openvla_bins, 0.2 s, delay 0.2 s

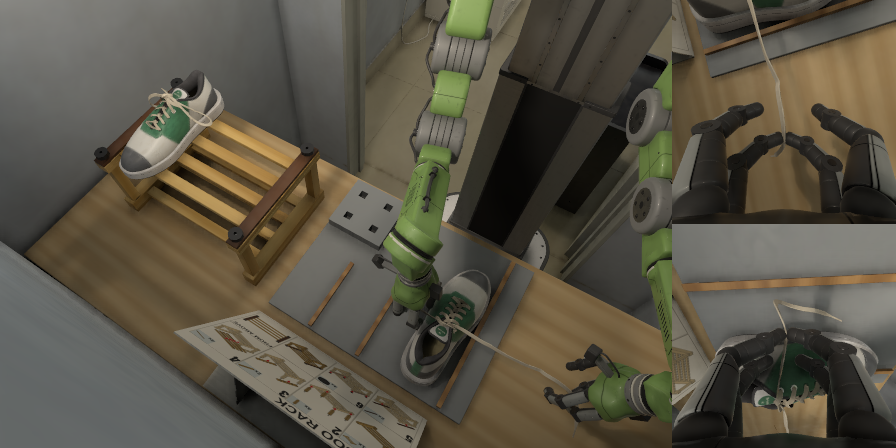R 164 171 980, 16 55 82, 56 -73 38, 0, tips 18 -5 144, 18 10 144, -18 21 147, -18 -21 147. L 418 297 869, -29 26 92, 75 -53 39, 53, tips 19 38 147, 18 -31 146, -18 -7 143, -18 7 143. Base. Camera 1024, -4 -49 -87

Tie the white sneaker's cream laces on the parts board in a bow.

128 128 128 128 128 128 0 128 128 128 128 128 128 128 128 128 128 128 128 130 129 127 128 128 128 107 128 128 128 128 128 128 128 128 128 128 128 128 128 128 128
